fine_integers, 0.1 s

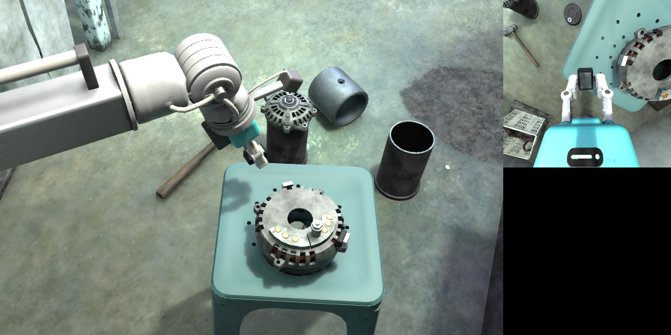R 619 624 569, 20 25 -95, 79 -62 0, 25. Camera 823 163 1165, -26 57 -78, 92 40 -1
61875,62433,56887,-26699,-13002,-4374,2506

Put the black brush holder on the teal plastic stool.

61879,62436,54163,-26635,-12973,-4512,160
